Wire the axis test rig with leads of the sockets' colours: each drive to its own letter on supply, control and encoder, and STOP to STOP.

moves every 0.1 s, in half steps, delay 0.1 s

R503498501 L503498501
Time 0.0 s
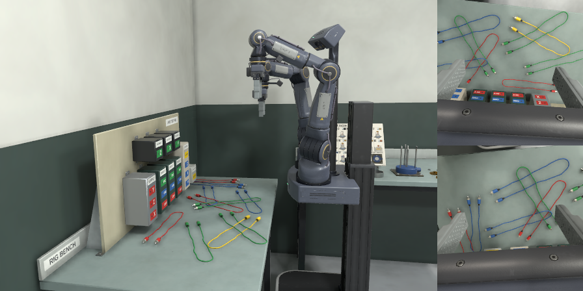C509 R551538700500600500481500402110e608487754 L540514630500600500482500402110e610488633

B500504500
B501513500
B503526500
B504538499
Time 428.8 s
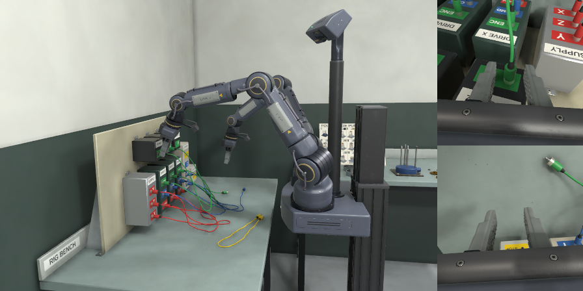C509 R507605741480598504481500402034e575502706 L442568616465590526481521404034e537500579

R481502487501530502500 L533464484499498498500
R466504477503550501500 L554450464497498497500
R456506472503566503500 L571452440494500495500
R452508467504576505500 L568484416492502496500e557468453
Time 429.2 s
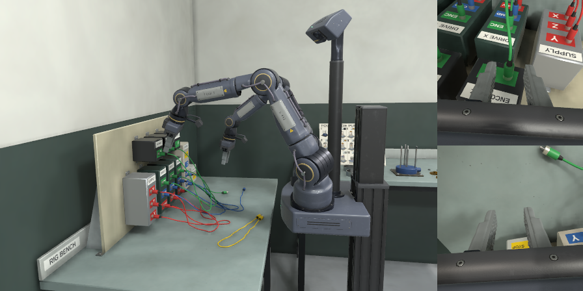C509 R502606738480598510456500410034e568502701 L450560611466591525482519404034e546494572

R456508466504578505500 L549534403490502495500
R462510466506578505500 L533572398489502493500
R468510466505578503500 L527582397489502493500
R478508463505580503500 L525580400489502493500
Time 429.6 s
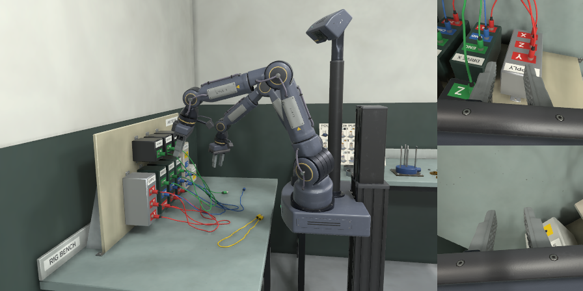C509 R492608731487596523414501449034e554504687 L460569591470594519481514403034e551492564

R488508462507582502500 L527582397489500493500
R500510458507578502500 L525582400489500493500
R509510455506578500500 L525582400487500493500
R517510455504578501500 L525578404487500493500
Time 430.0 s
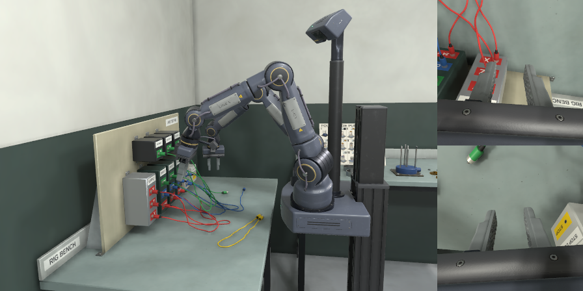C509 R490611722502595531400500506034e544509672 L465587569475596512481507402034e548493559

R525514452504580499500 L524574409490500495500
R531526459505576496500 L520562424492500496500
R533546471505566496500 L516546443492500496500
R532560488504552499500 L510528465
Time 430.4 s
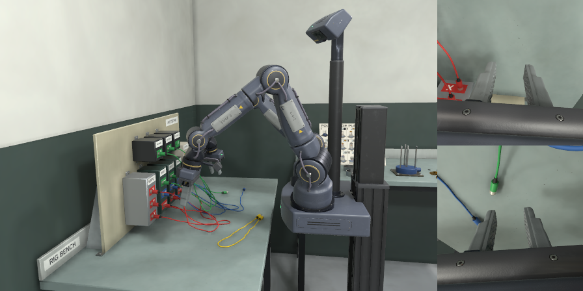C509 R495614714519594529416501554034e539514664 L469601552479597506481502402034e543496556

R528566504502536499500 L506512486
R519550509500518500500
R510524505 L503496501
R504504501 L502496499
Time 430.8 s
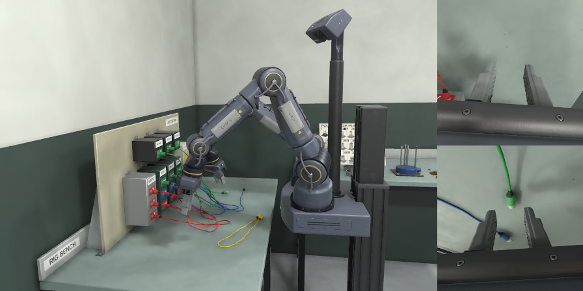C509 R500627713527593524435500576034e532522663 L470605548480598504481500402034e542497555

hold
hold
hold
hold
R501498504 L501496504
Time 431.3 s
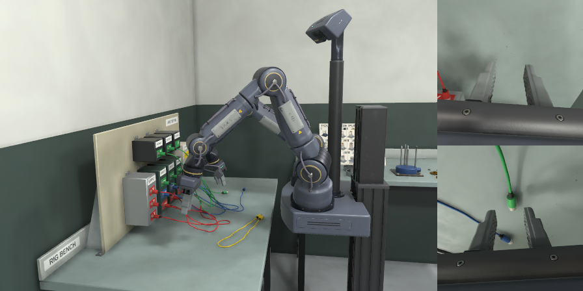C509 R500627713527593524434500575034e532522663 L470605547480598504481500402034e542497555

hold
R503500503
hold
hold
R508520506500498500500
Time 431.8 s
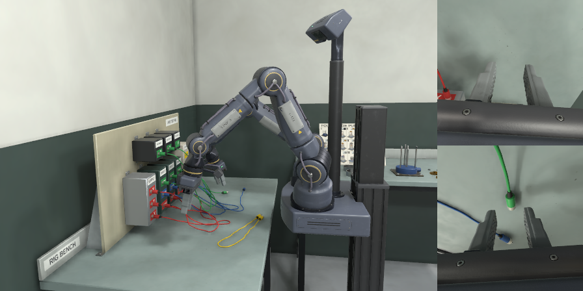C509 R500627714527593524434500575034e532522663 L470604548480598504481500402034e542497555

R516542512
R519550515500498500500
R515544514
R512536511500498500500
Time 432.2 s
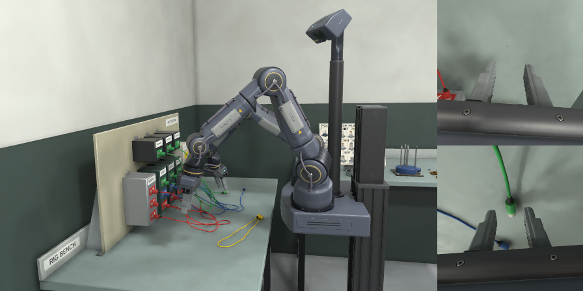C509 R503636716527593524433500575034e529527666 L469605548480598504481500402034e542497555

R511532507
R508518504
R505506503
hold
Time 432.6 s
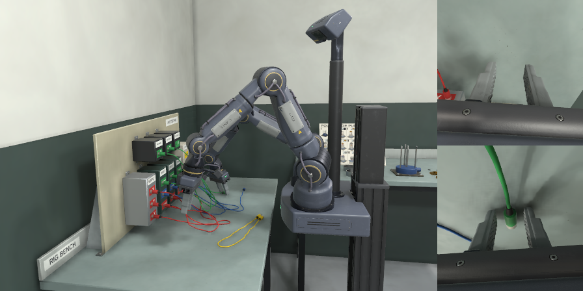C509 R504641717527593524433500574034e528529667 L470604548480598504481500402034e542497555

R503500501500500500466
hold
hold
hold
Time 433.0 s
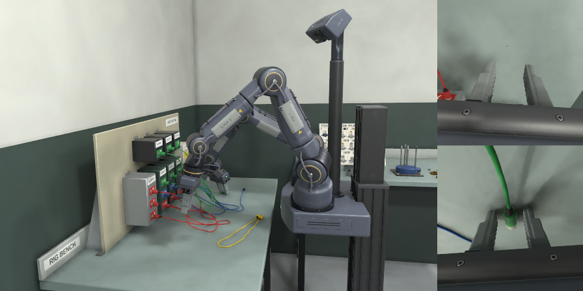C509 R504641718527593524433500574018e528529667 L470604548480598504481500402034e542497555

hold
hold
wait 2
R501462497501484502500
R502422493501464504500
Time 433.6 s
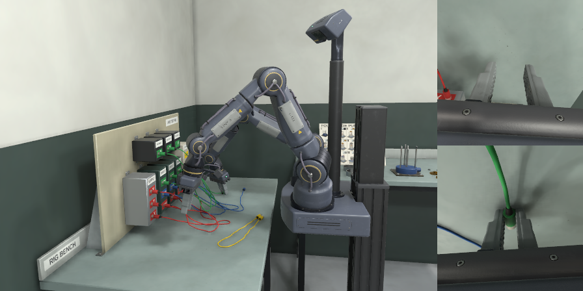C509 R504641718527593524433500574014e528529667 L470605548480598504481500402034e542497555

R502394480502444506500
R506388471504432505500
R503384463504422507500
R497388457502420506500
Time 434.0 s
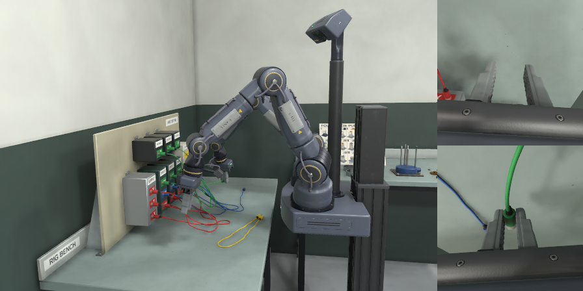C509 R505618713509593535407495536014e548505660 L470605548480598504481500402034e542497555

R485396452502422506500 L503498501
R473402446500424506500
R458408438498422507500
R444410429498420507500
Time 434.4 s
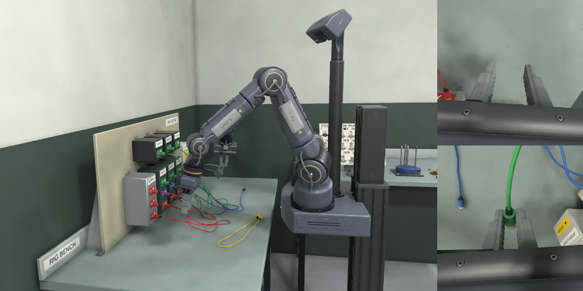C509 R501598703486593534402491485014e566494663 L470605548480598504481500402034e542497555

R433416427496422508500
R422416419494420508500
R422418419494420506500
R426424423495424504500
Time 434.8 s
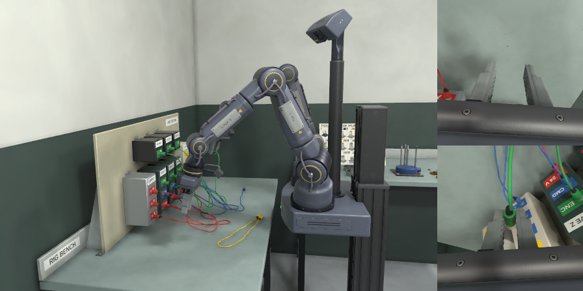C509 R485578685464592514432485428014e577490675 L470604548480598504481500402034e541497555

R422440436495430504500
R422468457495444504500
R425492481494460502500
R434506497496474501500
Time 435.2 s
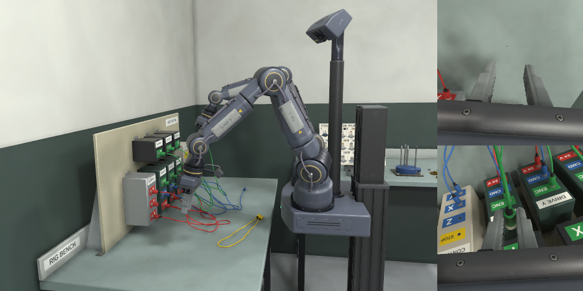C509 R470567673460592494469481407014e569494678 L470604548480598504481500402034e542497555

R461506504498486501500
hold
R504498501501500502500
hold
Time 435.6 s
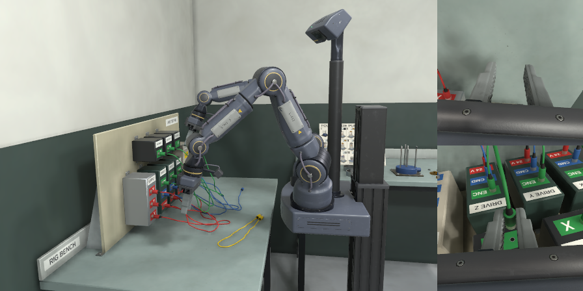C509 R460568673461591488482479404014e560498680 L470604548480598504481500402034e542497555

hold
hold
hold
hold
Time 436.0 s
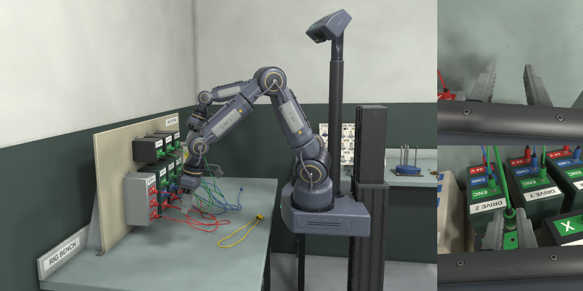C509 R461568673461591488481479404014e561498680 L470604548480598504481500402034e542497555

hold
hold
R500498500501500502500
R484500503502504514500
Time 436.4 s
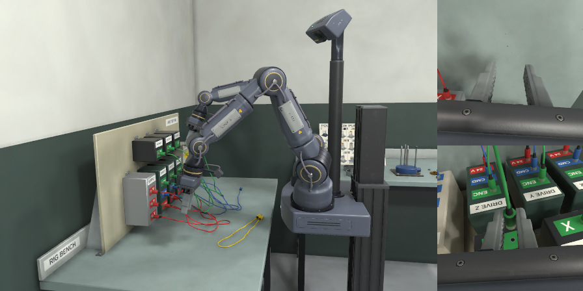C509 R461568673461591488481479404014e560498680 L470604548480598504481500402034e542497555

R469500508504506526500
R469498508505504524500
R475498506502502514500
R478498505
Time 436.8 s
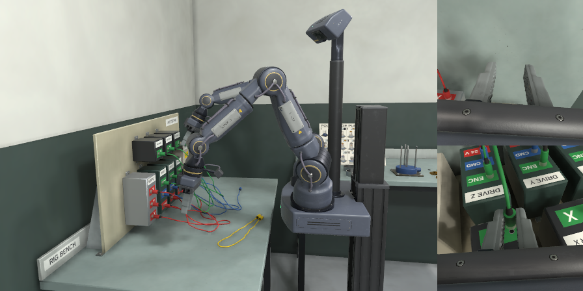C509 R454569674448585492482480404014e561498679 L470604548480598504481500402034e542497555

R479498507501502502500
R478498505
R475498506
R478498505
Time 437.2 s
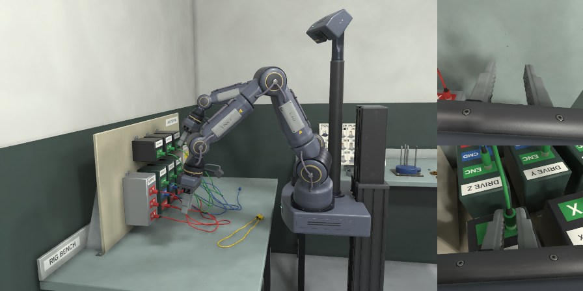C509 R451569675448585492481480404014e557500679 L470604548480598504481500402034e541497555

R483498505
R490498503
R501498502
R503498501
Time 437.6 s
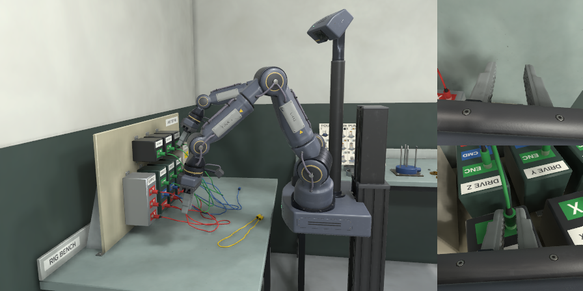C509 R451569675448585492481480404014e558499679 L470604548480598504481500402034e541497555

hold
hold
hold
hold
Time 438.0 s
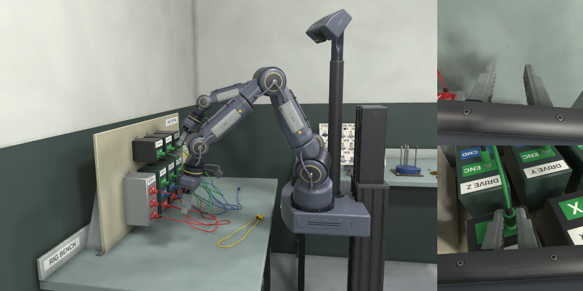C509 R451569675447585492481479404014e558499679 L470605548480598504481500402034e541497555

hold
hold
hold
hold
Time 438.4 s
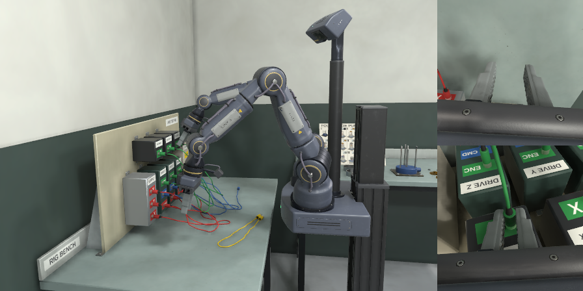C509 R451569675447584492481479404014e558499679 L470604548480598504481500402034e542497555

hold
hold
hold
hold
